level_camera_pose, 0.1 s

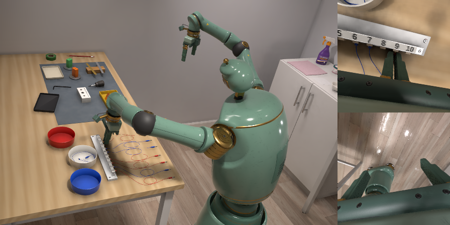R 249 856 1945, 0 100 0, 50 0 87, 110. L -117 1090 1393, -15 99 -6, -40 0 92, 5. Camera 1912, 9 54 84, 99 -16 0
R562714736500600500550500587110 L471772598485599494460500592005

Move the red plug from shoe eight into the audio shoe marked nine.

L469772598484598493460500592000
